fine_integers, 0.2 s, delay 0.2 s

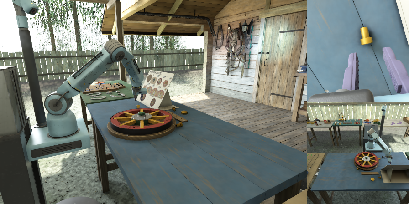R 574 208 78, 7 37 -93, 98 -21 -1, 36. Base. Camera 99 -1087 413, 42 87 -25, 90 -44 -3
57392,20785,7805,-22270,-17959,-4334,3608,0,0,0

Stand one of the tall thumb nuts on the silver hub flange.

57546,21359,6253,-22760,-18640,-3184,3608,1,-33,-1
